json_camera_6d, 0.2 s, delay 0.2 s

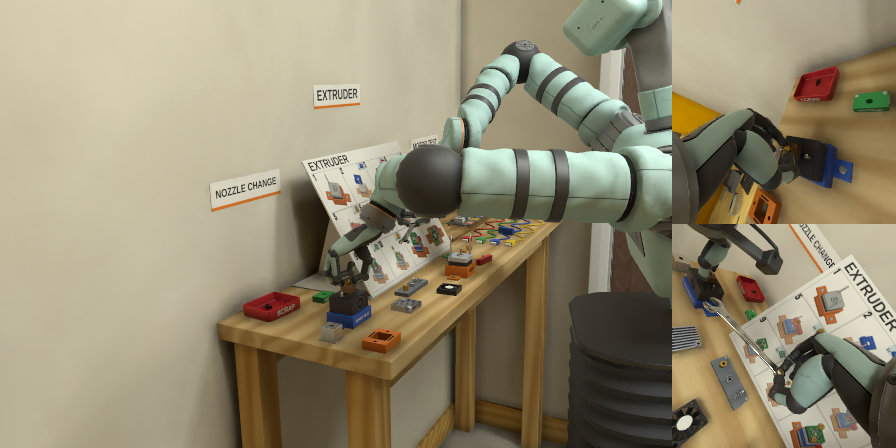R 155 6 1228, 5 98 22, -98 0 19, 0, tips 15 29 91, 15 49 92, 5 29 64. L 22 109 1061, 5 97 23, 94 -12 33, 4, tips 14 -27 90, 15 -52 92, 6 -36 59. Base. Camera 404, -4 -97 -22
{"right": {"position": [0.155, 0.006, 1.228], "rotation": [-0.189, 0.221, -0.957, -0.981, 0.003, 0.194], "gripper": 0.000, "thumb": [0.015, 0.029, 0.091], "index": [0.015, 0.049, 0.092], "middle": [0.005, 0.029, 0.064]}, "left": {"position": [0.022, 0.109, 1.061], "rotation": [-0.347, -0.196, 0.917, 0.937, -0.121, 0.328], "gripper": 0.004, "thumb": [0.014, -0.027, 0.090], "index": [0.015, -0.052, 0.092], "middle": [0.006, -0.036, 0.059]}, "base": [0.000, 0.000, 0.000]}

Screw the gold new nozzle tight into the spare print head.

{"right": {"position": [0.155, 0.006, 1.227], "rotation": [-0.188, 0.219, -0.957, -0.981, 0.003, 0.194], "gripper": 0.000, "thumb": [0.019, 0.055, 0.070], "index": [0.022, 0.025, 0.070], "middle": [0.005, 0.029, 0.064]}, "left": {"position": [0.023, 0.108, 1.060], "rotation": [-0.443, -0.178, 0.879, 0.896, -0.133, 0.424], "gripper": 0.005, "thumb": [0.014, -0.027, 0.090], "index": [0.015, -0.052, 0.092], "middle": [0.006, -0.036, 0.062]}, "base": [0.000, 0.000, 0.000]}
